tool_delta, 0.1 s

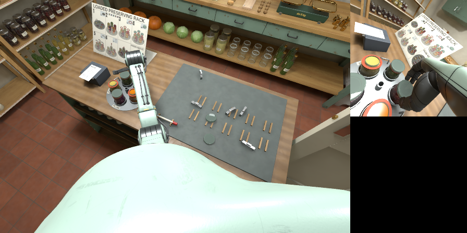R -220 705 657, 0 100 -1, -27 1 96, 51, tips 20 18 149, 31 88 150, 8 88 150, -14 52 67. Head -17 60. Camera 796, 0 87 50, 100 0 0

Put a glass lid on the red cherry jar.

R500500501500500500507t500496500i500504500m500504500r500500500
